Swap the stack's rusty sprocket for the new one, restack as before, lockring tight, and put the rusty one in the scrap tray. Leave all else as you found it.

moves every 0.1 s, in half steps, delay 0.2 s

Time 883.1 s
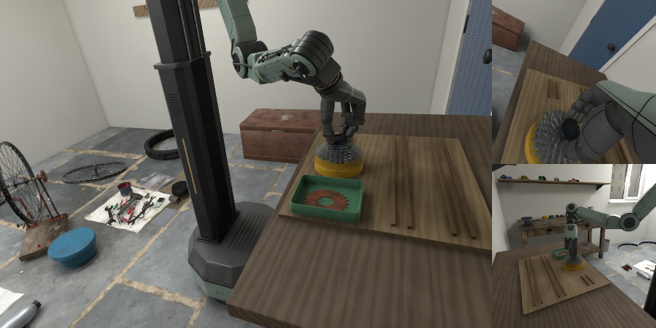C529 R550587431500600500581500559045t519524648i531588650m508588650r487548580e498541488

hold
Rt500501500i500499500m500499500
R500500500500502500500t500505500i500495500m500495500
Rt500508500i500492500m500492500
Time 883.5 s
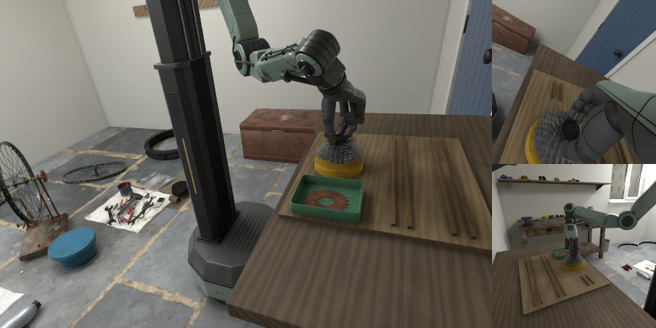C529 R550587431500600500575500566045t519524648i531588650m508588650r487548580e499540486

R500500500500506500500t500506500i500495500m500495500
R500500500500526500500t500501500i500499500m500499500
R500500500500546500500t501506498i499498499m500498498r500500498
R498502501500566500500t502511498i499496499m500495498r500500496
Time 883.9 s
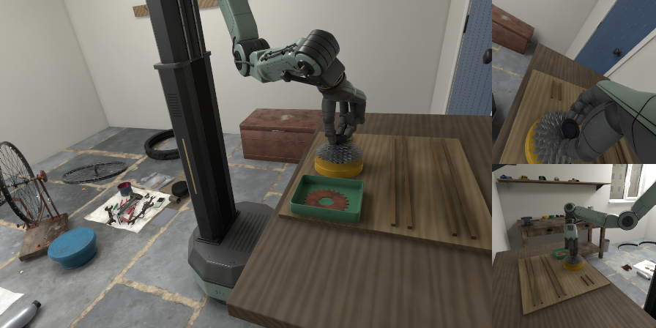C529 R550587431500600500576500565039t519526649i531583650m508584651r487548580e499540487

R498502501500582500500t502512498
R500500500500586500500i499494499m500494498r500500496
R501500502500584500500r500500497
R501502502497580500500r500500497
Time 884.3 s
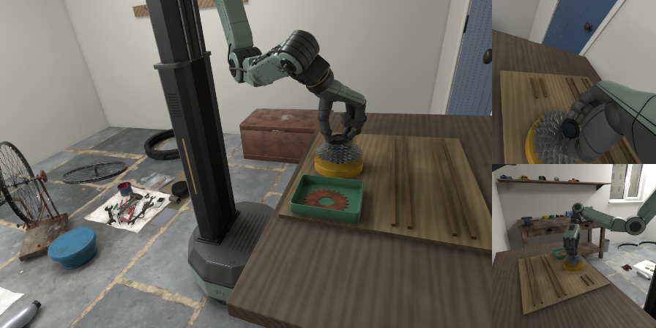C529 R550587431499600500595500530038t519527648i531584650m508584650r487548577e493548498

R500502500497576500500t502511498r500501497
R500500500500572500500
R500502500500568500500m499494499r500501497
R501502502498566501500
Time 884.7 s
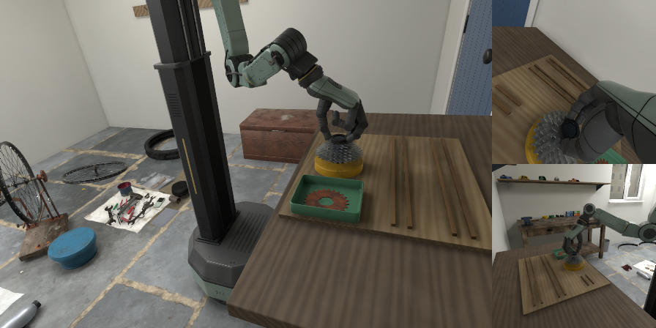C529 R550587431500600500595500467037t519527649i531583650m509584649r487548573e489554514

R501502502498564501500r500501497
R500502500498564501500
R500502500498564501500
R500502500498564501500r500502499
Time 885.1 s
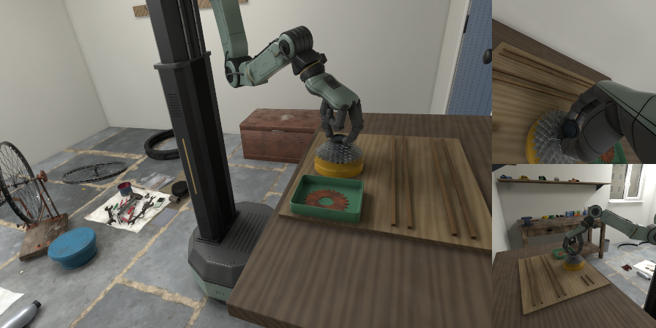C529 R550587431500600501561500420037t519527649i531583650m508584650r487550569e488557523

R500502500500564500500
R500502500500566500500
R500502500501568502500
R500502500501572502500
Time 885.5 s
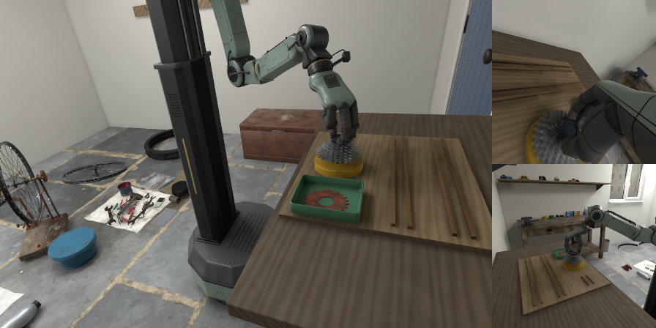C529 R550587431500600500515500401037t519527649i531583650m508584650r487552567e490557525

R502502499501574502500
R502502499501580502500
R500502500501582502500
R500502500500572503500
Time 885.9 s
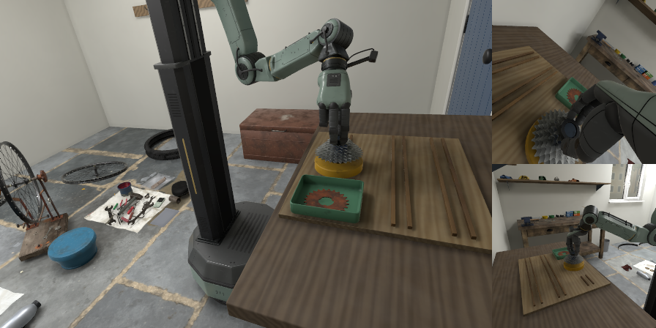C529 R550587431500600500462500408037t519527649i531583650m508584650r487552567e499554519

R500502500501558502500
R500500500500534500500
hold
hold
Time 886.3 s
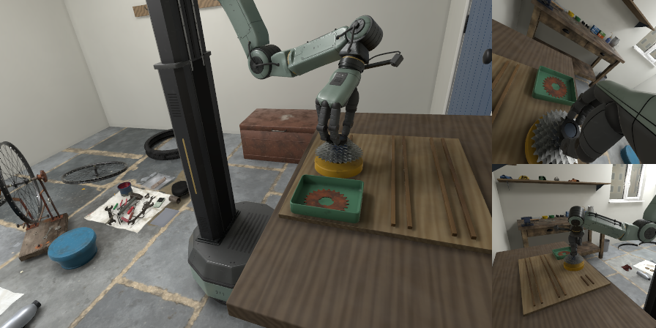C529 R550587431500600500419500441037t519527649i531583650m508584650r487552567e511548510

Rt501509498i499496499m500496499
R500502500500498500500t500504500i500498500m500498500
Rt500499500i500501500m500501500
R500502500500494500500
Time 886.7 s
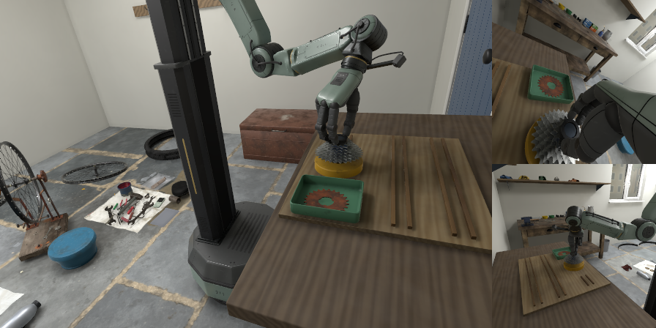C529 R550587431500600500416500445037t519527649i531583650m508584650r487552567e512547509

R500502500500474500500i500501500m500501500
R500500500500454500500t500499500i500501500m500501500
R500500500500436500500t500498500i500503500m500503500
R500500500500420500500t499497500i500503500m500503500
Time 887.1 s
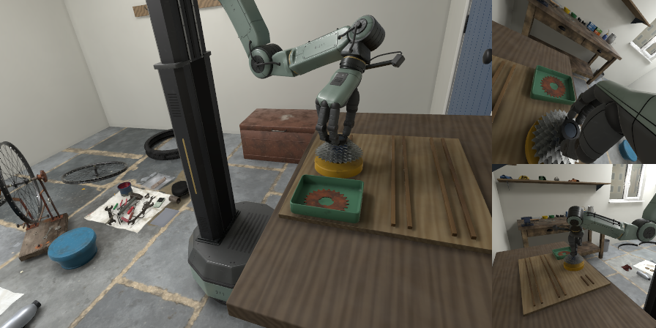C529 R550587431500600500422500438040t519525649i531584650m508585650r487552567e510549511

R498500501500418500500t500499500
R500500500499422498500m500502500
R500500500500426497500i500501500r500499502
R499500498500430497500r500498504
